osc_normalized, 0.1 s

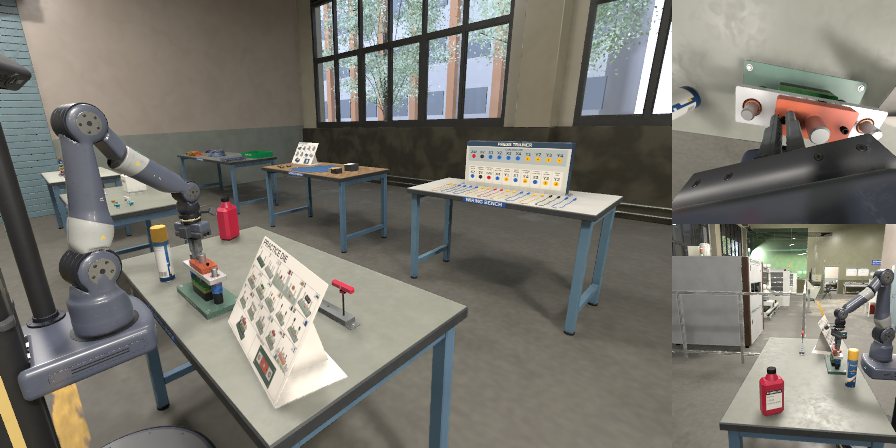R 364 84 146, 2 0 -100, 45 -89 1, 9. Base. Camera -31 -1090 580, 63 72 -29, 75 -67 -4

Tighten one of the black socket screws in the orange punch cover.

[0.001, -0.002, 0.006, 0.000, 0.000, 0.000, 0.57, 0.000, 0.000, 0.000]
